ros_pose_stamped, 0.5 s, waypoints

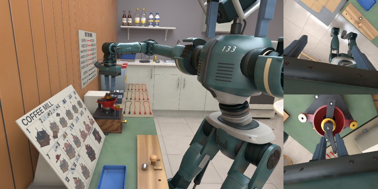R 405 -430 976, 0 0 -100, 67 -74 0, 23. L 350 261 1249, 0 0 -100, 0 -100 0, 110. Base. Camera 690 553 1224, -42 -87 -26, -90 43 3
right_pose: {position: {x: 0.4047, y: -0.4304, z: 0.9764}, orientation: {x: 0.933, y: 0.359, z: -0.001, w: 0.001}}
right_gripper: {position: 0.0233}
left_pose: {position: {x: 0.3497, y: 0.2612, z: 1.2487}, orientation: {x: 1.000, y: 0.000, z: 0.000, w: 0.000}}
left_gripper: {position: 0.1100}
base: {forward: 0.0000, left: 0.0000, turn_left: 0.000}

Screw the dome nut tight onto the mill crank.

right_pose: {position: {x: 0.4049, y: -0.4303, z: 0.9841}, orientation: {x: 0.933, y: 0.359, z: -0.001, w: 0.001}}
left_pose: {position: {x: 0.3498, y: 0.2611, z: 1.2487}, orientation: {x: 1.000, y: 0.000, z: 0.000, w: 0.000}}
base: {forward: -0.0005, left: 0.0005, turn_left: -0.005}
